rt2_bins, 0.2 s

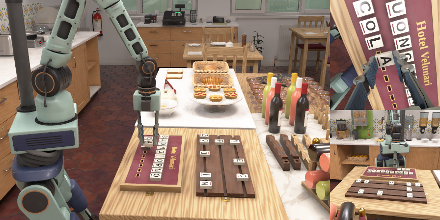R 354 -46 66, 0 0 -100, 95 -30 0, 35. Base. Camera 131 -1329 629, 21 92 -33, 97 -22 -1

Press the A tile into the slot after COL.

0 120 131 120 128 128 128 207 128 128 128
